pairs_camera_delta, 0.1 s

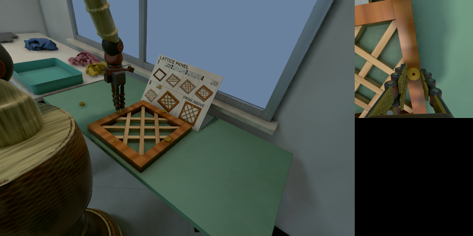R -295 -70 871, -12 81 57, -72 -46 51, 26. Base. Camera 567, 12 -81 -57

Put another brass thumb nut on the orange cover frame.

position x=+2 y=+1 z=+3 rotation rx=+0.0 ry=+0.0 rz=+0.1 grip=-10 | base forward=+0 left=+0 turn_left=+0.0
